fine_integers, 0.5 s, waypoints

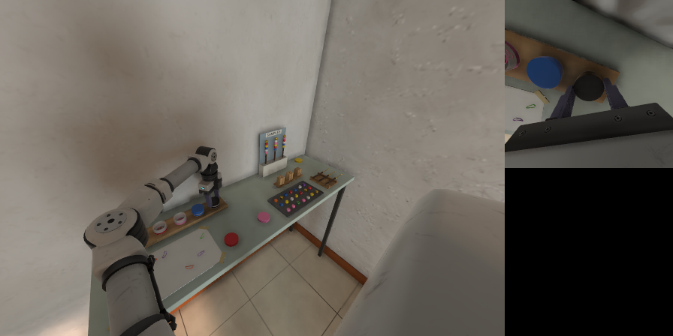R 804 -281 41, -1 0 -100, 53 -85 0, 52. Base. Camera 241 -56 551, 67 -54 -51, -62 -78 0
80404,-28067,4115,30169,8726,-92,5219,0,0,0

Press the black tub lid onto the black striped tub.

80456,-28077,3332,30157,8734,-127,4371,-11,12,0
